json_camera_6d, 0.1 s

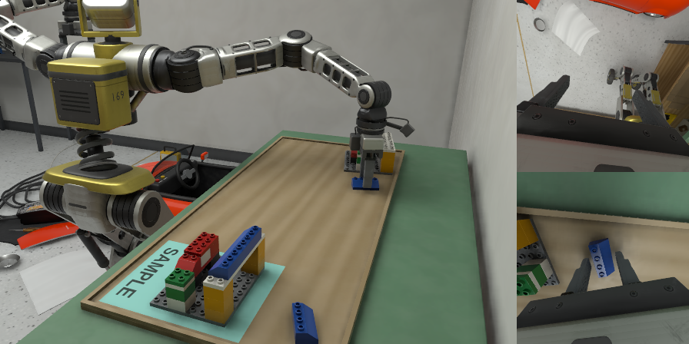R 265 17 1092, 0 93 37, -7 37 -93, 44. L -633 -409 1564, 0 93 37, 92 14 -35, 110. Base. Camera 1272, 0 -93 -37
{"right": {"position": [0.265, 0.017, 1.092], "rotation": [0.998, 0.027, -0.064, -0.070, 0.367, -0.928], "gripper": 0.044}, "left": {"position": [-0.633, -0.409, 1.564], "rotation": [0.382, -0.342, 0.859, 0.924, 0.142, -0.355], "gripper": 0.110}, "base": [0.000, 0.000, 0.000]}

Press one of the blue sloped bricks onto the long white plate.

{"right": {"position": [0.265, 0.025, 1.095], "rotation": [0.998, 0.026, -0.065, -0.070, 0.367, -0.928], "gripper": 0.044}, "left": {"position": [-0.633, -0.409, 1.564], "rotation": [0.382, -0.342, 0.859, 0.924, 0.142, -0.355], "gripper": 0.110}, "base": [0.000, 0.000, 0.000]}
